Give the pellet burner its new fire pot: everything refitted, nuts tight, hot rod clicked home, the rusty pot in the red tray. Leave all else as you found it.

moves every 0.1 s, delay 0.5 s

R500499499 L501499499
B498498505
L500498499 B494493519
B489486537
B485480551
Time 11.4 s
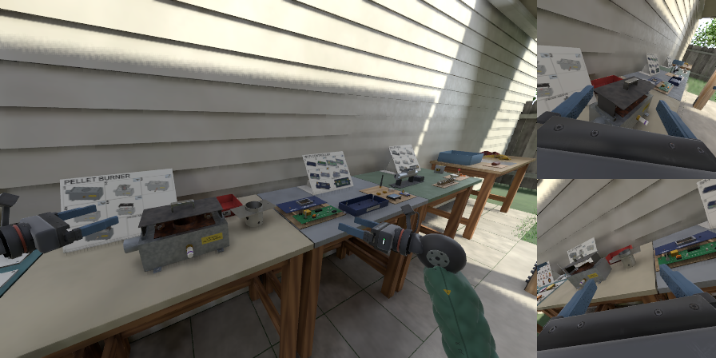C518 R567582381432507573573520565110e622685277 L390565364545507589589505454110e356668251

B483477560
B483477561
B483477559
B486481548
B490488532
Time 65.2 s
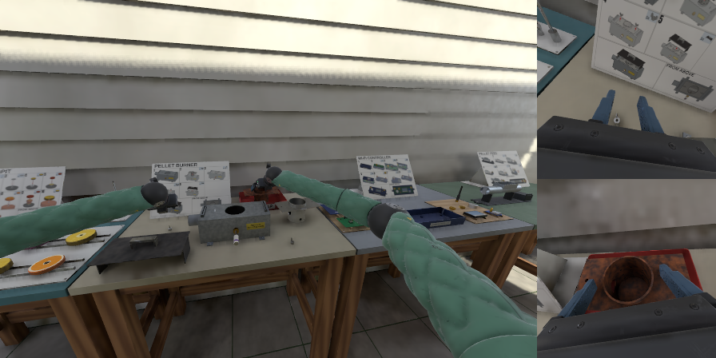C518 R493598503467559574591499541110e601576371 L386601441473562574594500535040e331567294

R540500464498501500500
R539501464498501500500
R540501463499501500500
R539500464499501499500e534500477
R539499464499502499500e534498475
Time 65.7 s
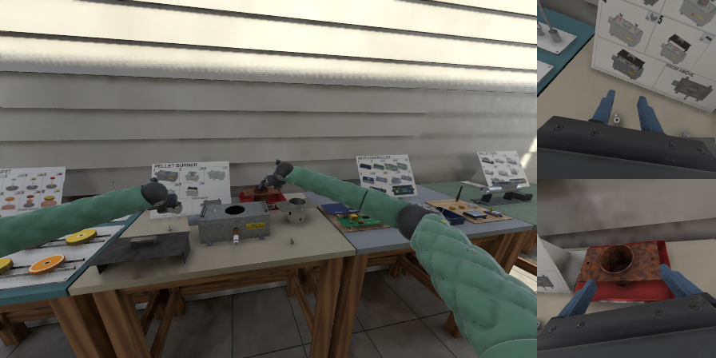C518 R509592487469560574592499539110e624575362 L385601441473562574594500535040e330567295

R535499467499501500500e530500476
R531500471
R522499479499501500500
R512499487
R505500494499500500500
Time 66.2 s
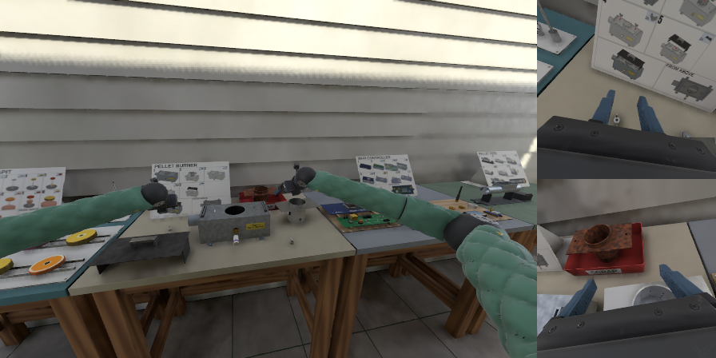C518 R530593468471561574593499537110e646575348 L385601442473562574594500535040e330567295

hold
hold
hold
R500497498
hold
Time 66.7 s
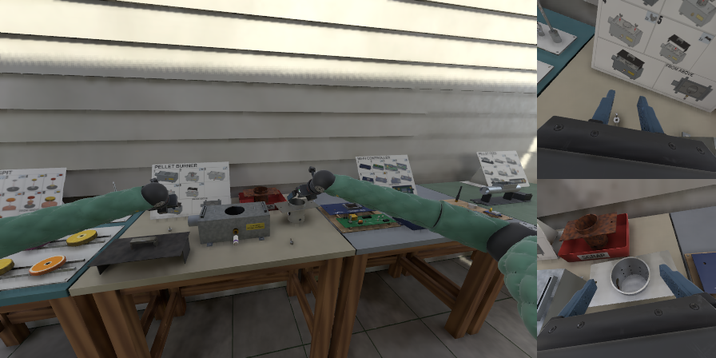C518 R542593457472562574594500535110e656575339 L385601442472562574594500535040e330567296

hold
R498498499
hold
hold
hold
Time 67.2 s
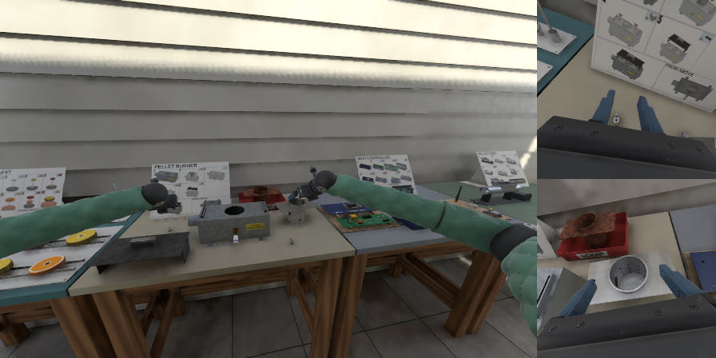C518 R542593456472562573593500536110e657575339 L385601442473562574594500535040e330567295

R499502501
R498507504
R496513509
R495517512
R494518512
R495516511e487507511
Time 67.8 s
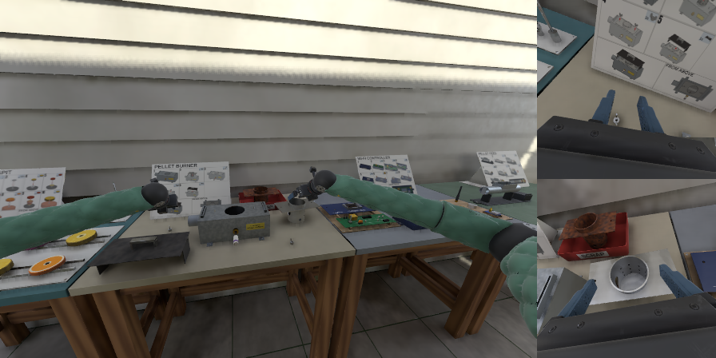C518 R542594457472562573593500536110e656575339 L385601442473562574594500535040e330567295

R496510507
R498503503
R500501500
R500499499
R500498498500500500467
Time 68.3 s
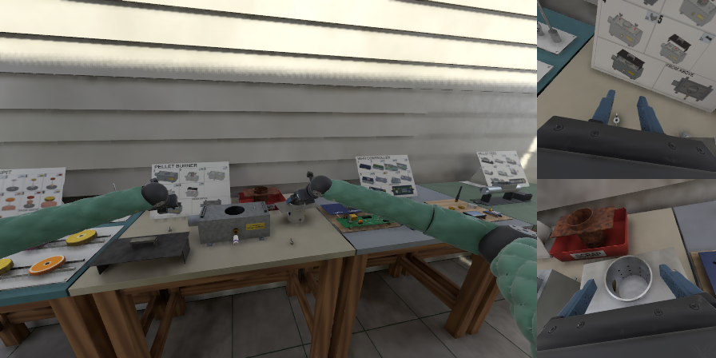C518 R539603463472562573593500536110e652579342 L385601442473562574594500535040e330567295

hold
R499498499
hold
hold
hold
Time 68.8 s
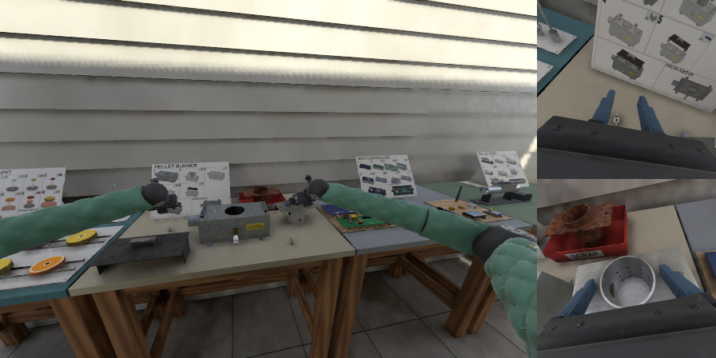C518 R539605464472562573593500536110e652579343 L385601442473562574594500535040e330567295

R499492499
R498484499
R494468497
R489456493
R479449488502501500500e485485514
R470450486502502500500e478484519
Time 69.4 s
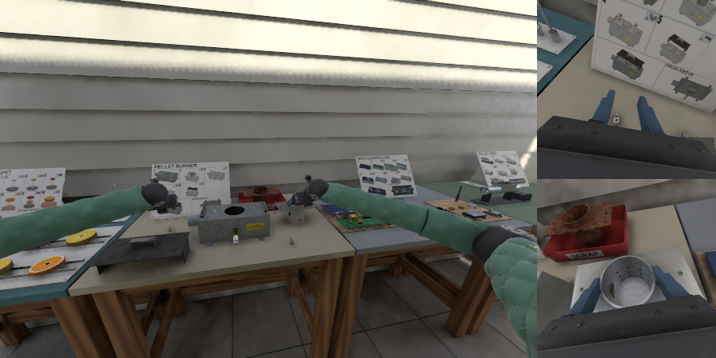C518 R539605464472562573594500535088e651579343 L385601442472562574594500535040e330567295

R464455485501502501500e474487521
R460458485501502501500e470486523
R459463484501502500500e468489523
R458464483501502500500e466489523
R455465482501502501500e463487523
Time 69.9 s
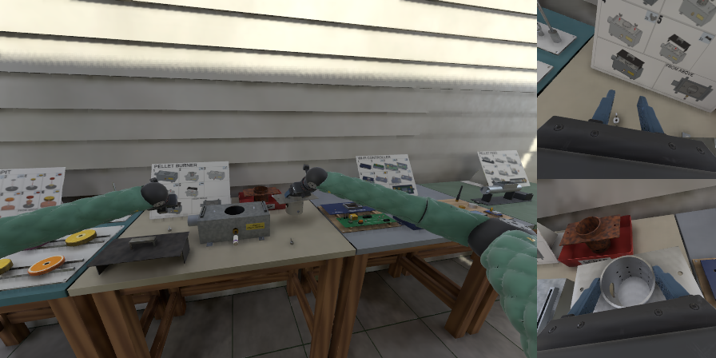C518 R532587461473563573594500534088e646571347 L385600441472562574594500535040e330566295

R454469481501502501500e462488522
R453476481501503501500e458489522
R452478481501503501500e457489521
R451489480501502500500e456496520
R451497480501502500500e457498518
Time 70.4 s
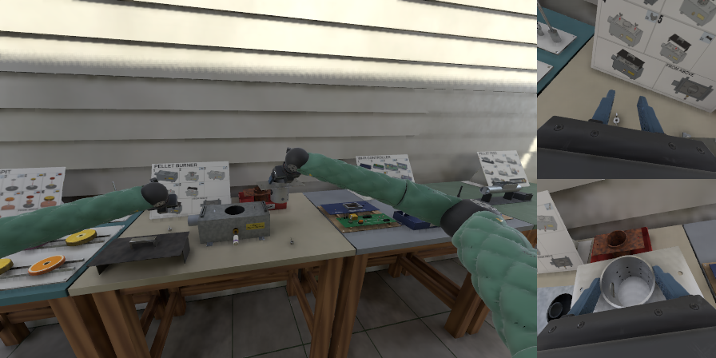C518 R511571453477563574595500530088e632564358 L385602441473562574594500535040e330567294

R452505480501502501500e455503517
R454511480501502501500e457507515
R463519483e463512512
R474524488501501500500e475514508
R489520494e485515505
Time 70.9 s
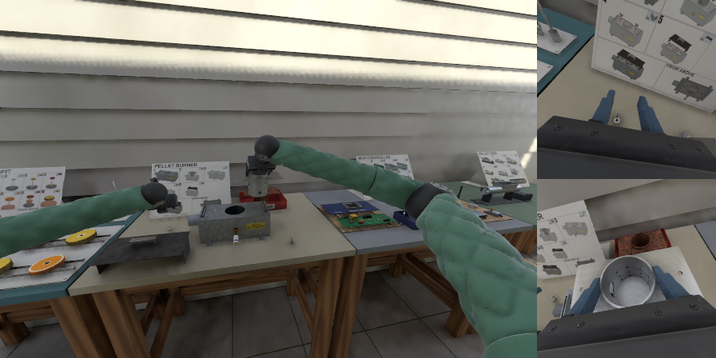C518 R485561444481563575597500525088e611557368 L386601441473562574594500535040e331567295

R497513496e493512502
R502504497e497508501
Re496504501
hold
hold
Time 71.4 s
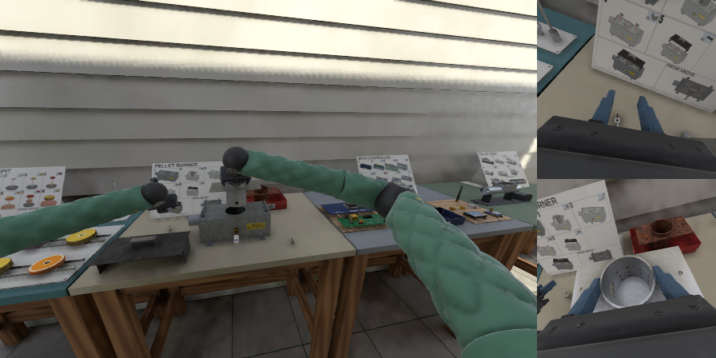C518 R465572437483562576598500522088e597562373 L386601441473562574594500535040e331566295

hold
hold
R503496499
R504496499
hold
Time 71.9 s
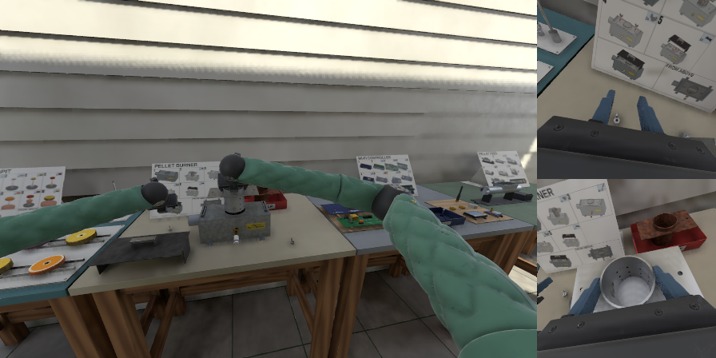C518 R465575436483562576598500522088e597562373 L386601441473562574594500535040e331567295

hold
hold
R501497499
R501498499500501500500
R501500499
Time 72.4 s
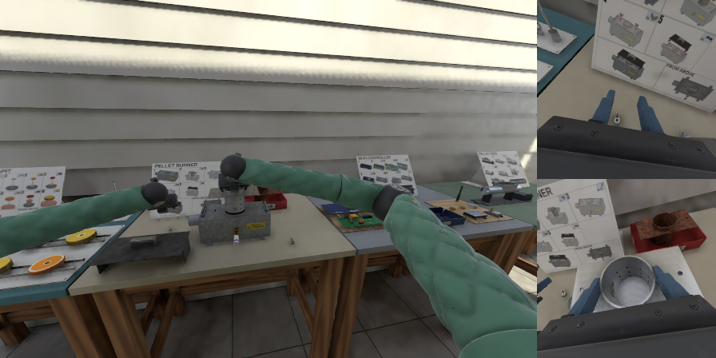C518 R465576436483562576598500522088e597562373 L386601441473562574594500535040e331567295

R501501498
R501504498
R502504498
R502505498
R501505498
R501507498
R501509498
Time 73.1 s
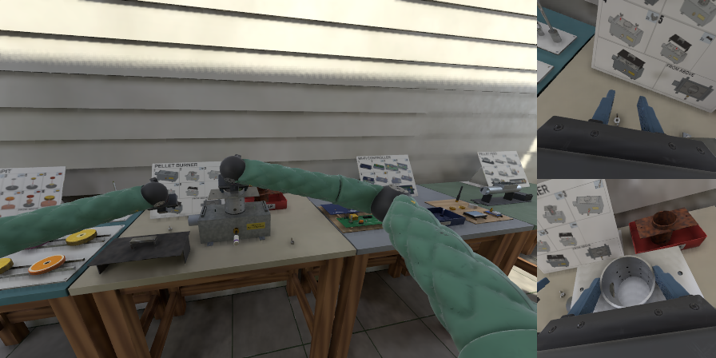C518 R465578437484563576598500521088e597564373 L386601441473562574594500535040e331567295

R502515499
R502520499
R502520498
R501516497e498513500
R501510498e497508501
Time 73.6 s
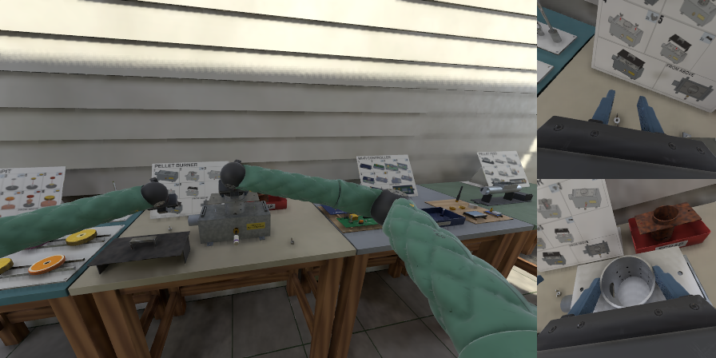C518 R465584437484563576598500521088e597567373 L386601441473562574594500535040e331567295

R501507498e496506501
R502506498
R501500499
hold
hold
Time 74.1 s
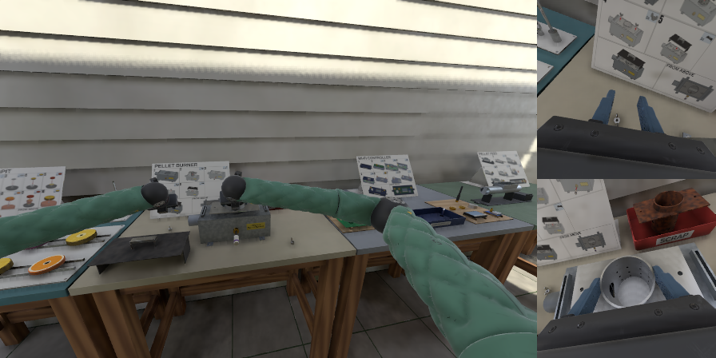C518 R465596437484563576598500521088e598573372 L386602441473562574594500535040e331567294

R501500498
hold
R502496498501500500500
hold
hold
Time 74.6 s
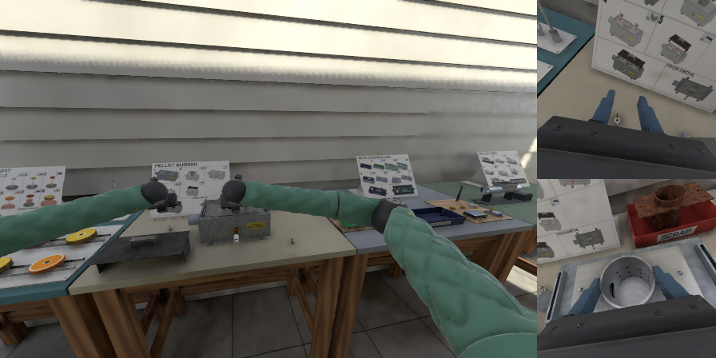C518 R465597437483563576598500521088e598573373 L386600441473562574594500535040e331566295

R501496499
R502496498
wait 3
R501496498501500500522
R501498499500500500500
hold
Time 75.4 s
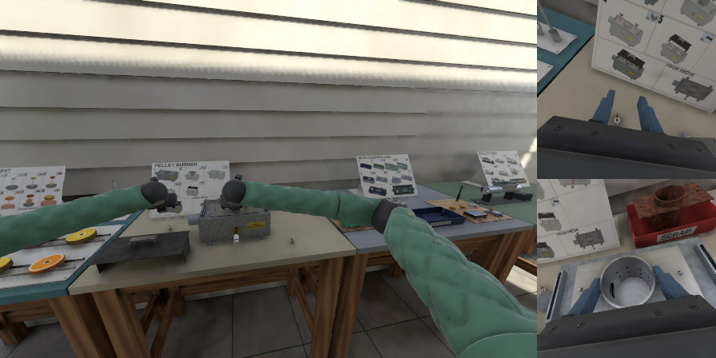C518 R465597437483562576598500521088e598573372 L386600441473562574594500535040e331566295

hold
hold
R501498498
R501494495
R503486490499500500500
R504476485
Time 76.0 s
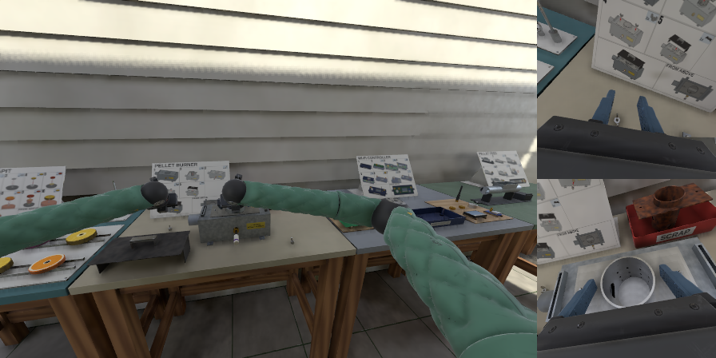C518 R465596437483562576598500521110e598573373 L386600442473562574594500535040e331566295

R506477476501500500500
R507486465502500500460
R509503459502501501460e506505498
R509518459502502501460e506511498 Le503503506
R508529461503502500461
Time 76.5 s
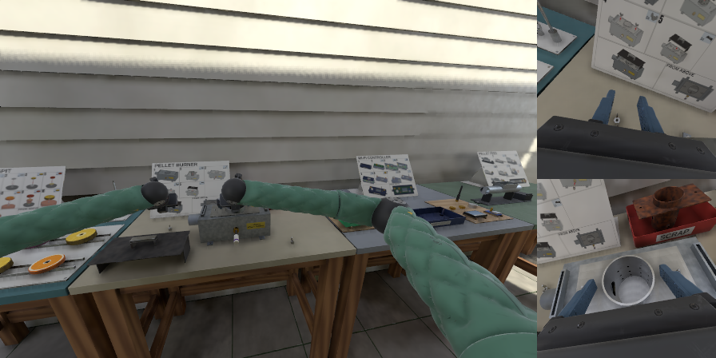C518 R466593434484563576598500521110e599571372 L386600442473562574594500535040e331566295

R507532462503501500500
R507535465502501500500
R506531470502501501500 L501498499
R505524478e500516498
R504516485e500509499
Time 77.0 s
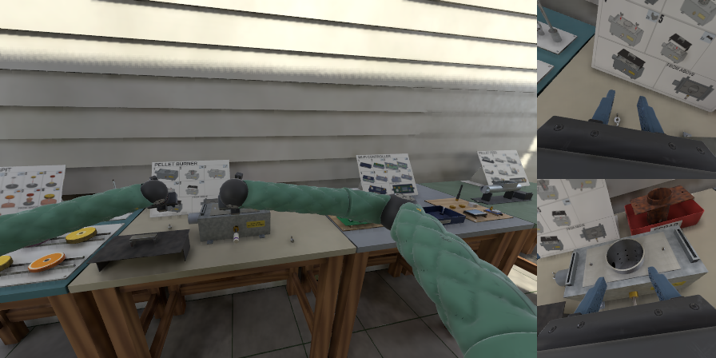C518 R469593415484560579598500519059e603572371 L386600442473562574594500535040e331566295

R503508492
R501503496
hold
hold
hold
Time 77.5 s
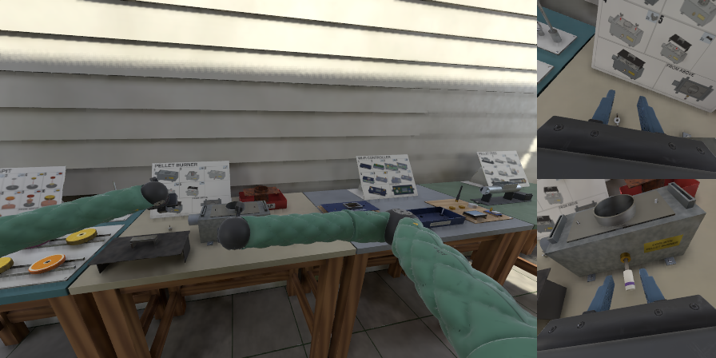C518 R472610400485557581598500518045e605582370 L386600442473562574594500535040e331566295

hold
hold
R501499499
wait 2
R500499500
R500503503
R500507507
R499511512
R498513514501500500500
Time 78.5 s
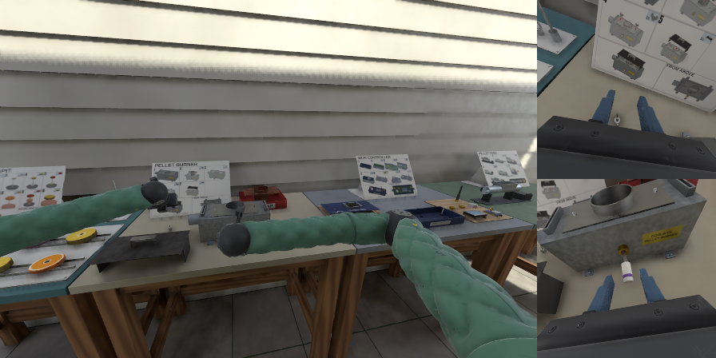C518 R472611399485557581598500518045e605582370 L386600442473562574594500535040e331566295

R499512512
R500507506
R501502502
hold
hold
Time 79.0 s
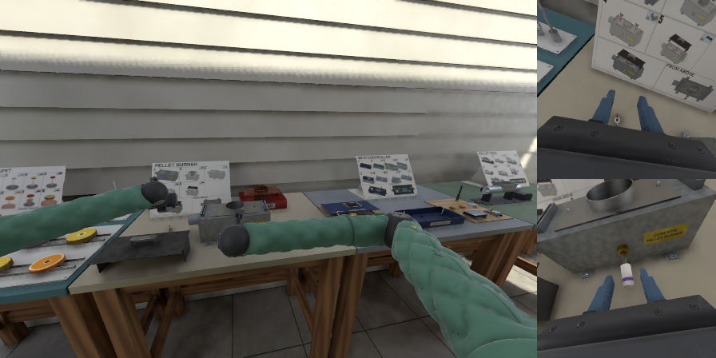C518 R471616404485557581598500518045e604585370 L386600442473562574594500535040e331566295

R501499499500500500460
R501499499500500500460
R501498499500500500460
R501498499
hold
hold
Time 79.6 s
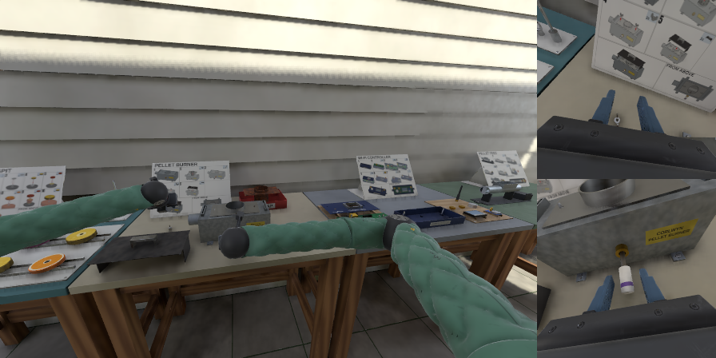C518 R471618406485556581598500518045e604586370 L386600442473562574594500535040e331566295

R501498499499500500500
R501497499498500500500
R501496499496500500500
R501496499494500499500
R501496499494500499500
R500496499496500499500
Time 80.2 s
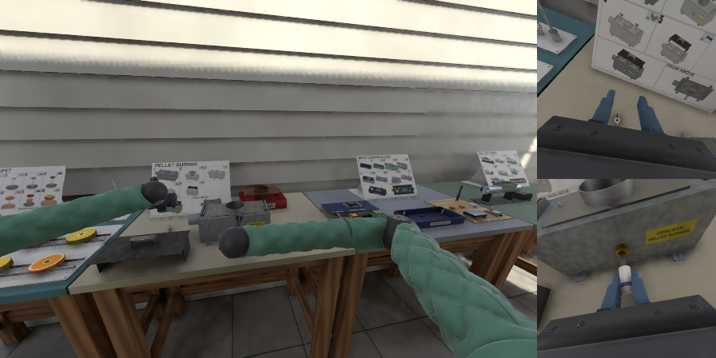C518 R471619406485557581598500518018e604586370 L386600442473562574594500535040e331566295

R500497501497500499500e498498501
R500498503e498498501
R500498506e497499501
R500499507
R499498509
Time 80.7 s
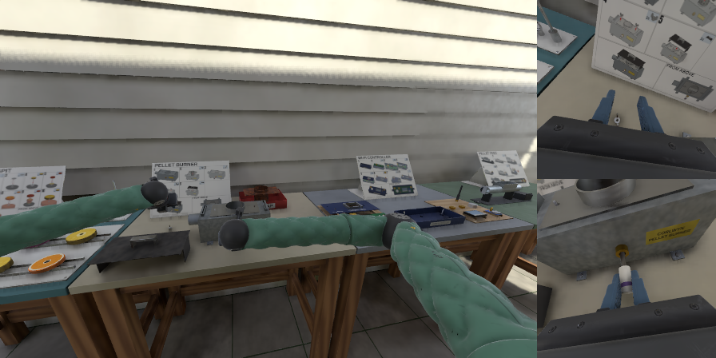C518 R471617406486564575598500518018e604585370 L386600442473562574594500535040e331566295

R499498509
R499498509
R499498509
R500498508
R500498507501500501500
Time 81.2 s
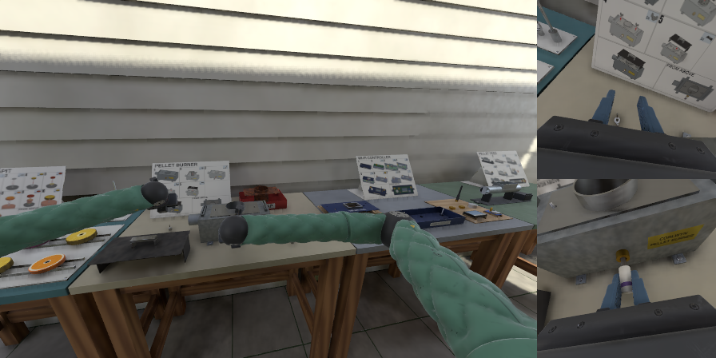C518 R470618410487566574598500518018e603584370 L386600442473562574594500535040e331566295

R499498509
hold
R499498506
R500498504
R500498501
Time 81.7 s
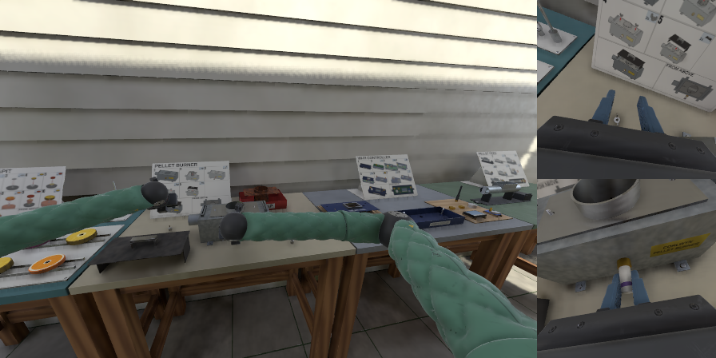C518 R469618413486566574598500518018e602584371 L385600442473562574594500535040e331566296

R500498499
R500498498
hold
hold
R500498498500500500527
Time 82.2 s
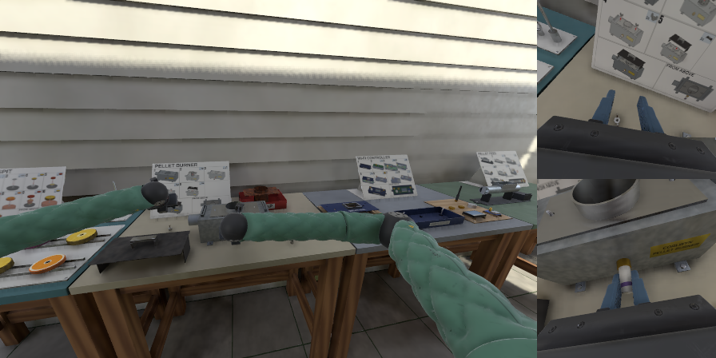C518 R469618413486565574598500518018e603584371 L385601442473562574594500535040e331566296

hold
hold
hold
R502498499
hold
R502496497
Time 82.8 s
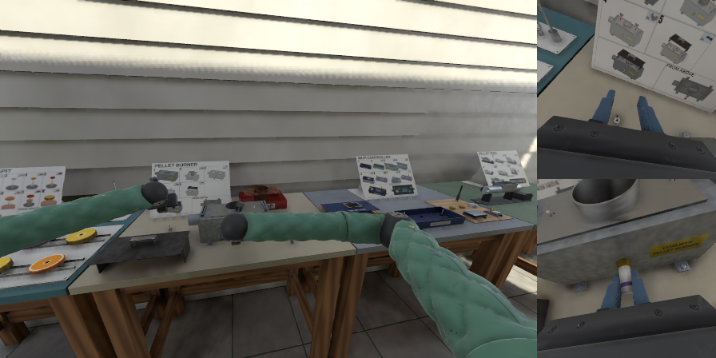C518 R469618413486566574598500518019e603584370 L385600442473562574594500535040e331566295

R502491494
R504483489e499491501
R506474483499500500500
R516472484494500499495
R532477492485500497500
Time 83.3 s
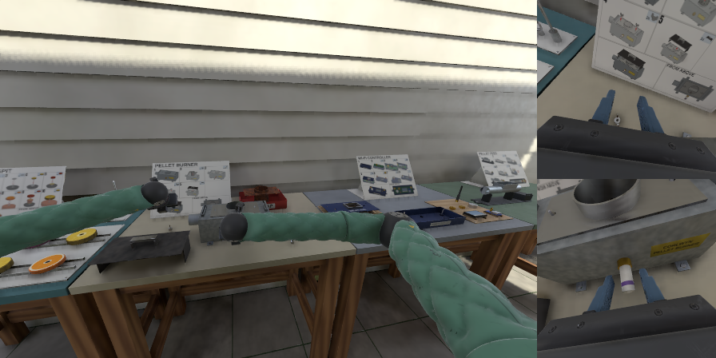C518 R469617412486566574598500518045e603584370 L386600442473562574594500535040e331566295

R546488501479500496500
R552500506477500496500
R554509507477500496500e536500484
R556512507477500496500
R555512506477500496500
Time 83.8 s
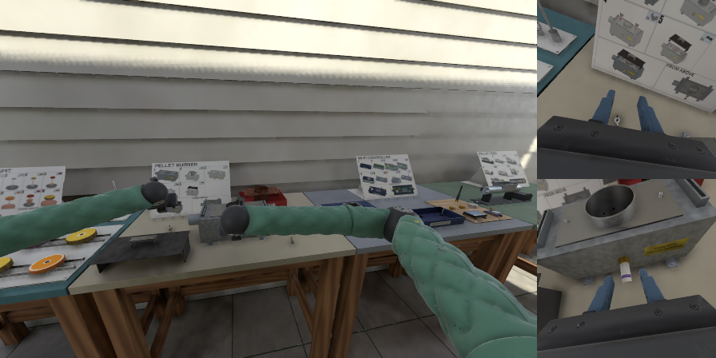C518 R475607406487570570598500518044e609577369 L386600442473562574594500535040e331566295

R554513506478500496500
R553514506480500496500
R547514506482499496500
R537511505486500497500
R526508503491500498500
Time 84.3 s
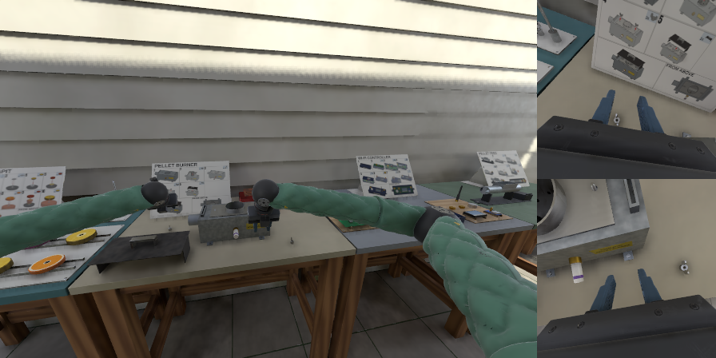C518 R502610409493593535598500519040e629576360 L385600442473562574594500535040e330566295

R513504500495500499500
R505500499498500499500
hold
hold
hold
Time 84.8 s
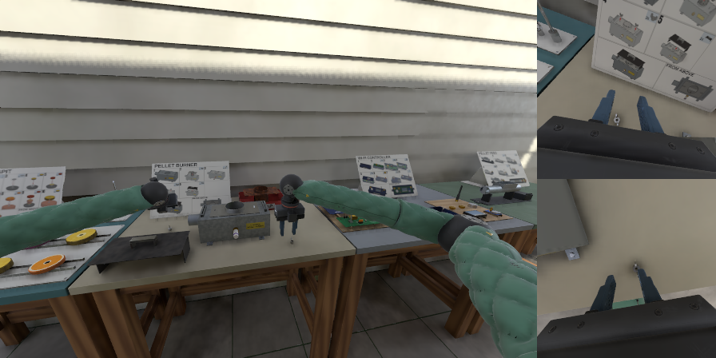C518 R526617413499600503598501519040e639578353 L385600442473562574594500535040e330566295

hold
hold
R499498499
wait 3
R500504499
R500510499e495504503
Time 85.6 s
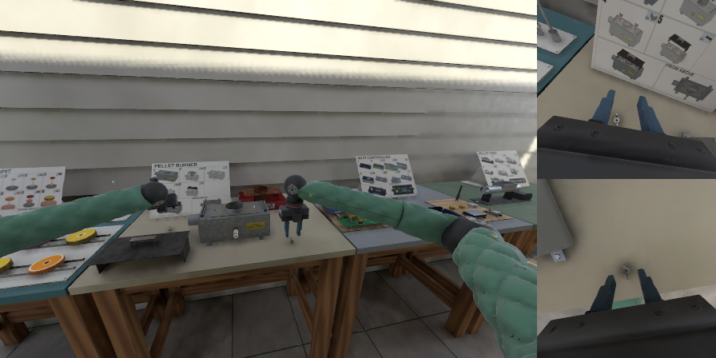C518 R528618413500600500598500519040e639578353 L385600442473562574594500535040e330566295

R500516498e496506502
R501518498
R501514498
R500507499
R500502499
